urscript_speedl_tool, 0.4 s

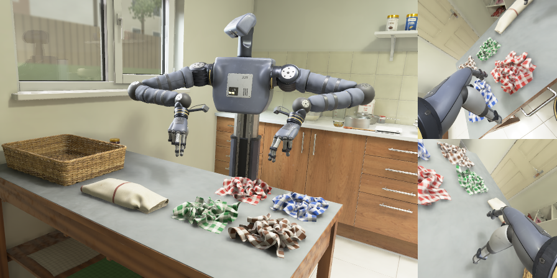R -101 322 1290, 0 100 0, -7 0 -100, 96, tips 15 -12 123, 24 105 125, 7 107 125, -10 40 66, -21 39 60. L 297 312 1215, 0 100 0, 70 0 72, 96, tips 15 12 123, 24 -106 124, 6 -107 125, -10 -40 66, -21 -39 60. Base. Camera 463, 1 21 98, 100 -4 0

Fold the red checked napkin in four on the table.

speedl(in_tool([0.000, 0.000, 0.000, 0.00, 0.00, 0.00]), a=5) # right
rq_move(0) # right
set_thumb([0.000, 0.000, 0.000]) # right
set_index([0.000, 0.000, 0.000]) # right
set_middle([0.000, 0.000, 0.000]) # right
set_ring([0.000, 0.000, 0.000]) # right
set_little([0.000, 0.000, 0.000]) # right
speedl(in_tool([0.000, 0.000, 0.000, 0.00, 0.00, 0.00]), a=5) # left
rq_move(0) # left
set_thumb([0.000, 0.000, 0.000]) # left
set_index([0.000, 0.000, 0.000]) # left
set_middle([0.000, 0.000, 0.000]) # left
set_ring([0.000, 0.000, 0.000]) # left
set_little([0.000, 0.000, 0.000]) # left
set_base([0.000, 0.000, 0.461])
